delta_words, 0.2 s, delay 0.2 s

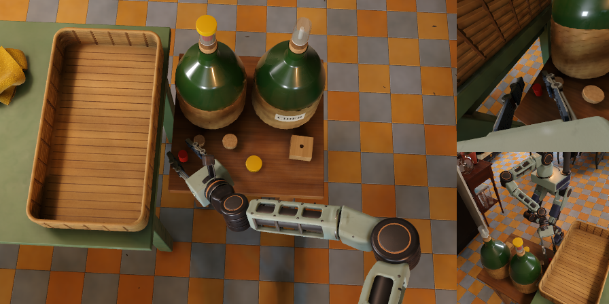R -123 1348 416, -50 54 68, 80 -1 60, 48. Camera 1432, 0 96 30, 100 0 0

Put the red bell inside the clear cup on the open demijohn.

R right 2 down 15 away 1 ccw 1
